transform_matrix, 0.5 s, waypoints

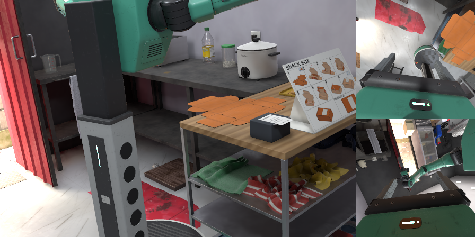R 495 -15 545, -26 92 -28, -96 -25 9, 110. L 521 340 433, 0 0 -100, 0 -100 0, 110. Base. Camera -1125 -1146 629, 74 59 -32, 59 -80 -10
right matrix: -0.012 -0.964 -0.264 0.495 -0.297 -0.249 0.922 -0.015 -0.955 0.089 -0.284 0.545; gripper: 0.110
left matrix: 1.000 0.000 -0.002 0.521 0.000 -1.000 -0.002 0.340 -0.002 0.002 -1.000 0.433; gripper: 0.110
base: 0.000 0.000 0.000

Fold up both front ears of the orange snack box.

right matrix: -0.742 -0.540 0.397 0.659 0.303 0.259 0.917 -0.069 -0.598 0.801 -0.028 0.550
left matrix: 1.000 0.000 -0.002 0.521 0.000 -1.000 -0.001 0.340 -0.002 0.001 -1.000 0.434
